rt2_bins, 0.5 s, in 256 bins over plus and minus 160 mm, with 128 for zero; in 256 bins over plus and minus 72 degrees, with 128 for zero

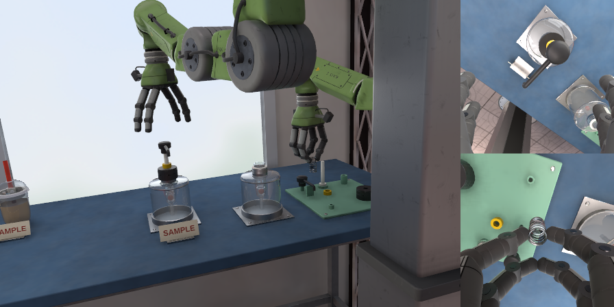R 495 -83 143, 0 -1 -100, -30 96 -1, 16, tips 19 -15 146, 18 17 146, -18 6 143, -18 -7 143. L 520 318 286, 0 0 -100, 65 -76 0, 126, tips 18 74 147, 18 -74 147, -18 -74 147, -18 74 147. Base. Camera -458 411 424, 94 -25 -24, -28 -96 -7

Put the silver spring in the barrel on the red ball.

0 137 200 164 128 128 110 250 128 124 130 128 134 131 128 133 131 128 123 130 128 128 128 128 128 128 0 128 128 128 128 128 128 128 128 128 128 128 128 128 128 128
